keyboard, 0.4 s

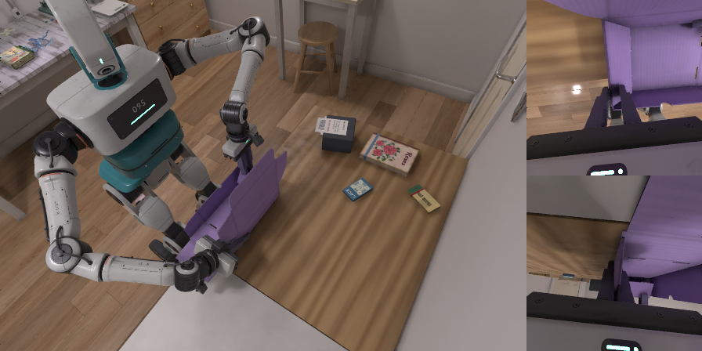R -153 929 439, 47 57 68, -80 -4 59, 3. L -143 873 666, 0 100 -3, -54 -2 -84, 21. Base. Camera 1728, -8 81 59, 100 10 0

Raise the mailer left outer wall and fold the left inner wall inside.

R> s1 x3 L> z16
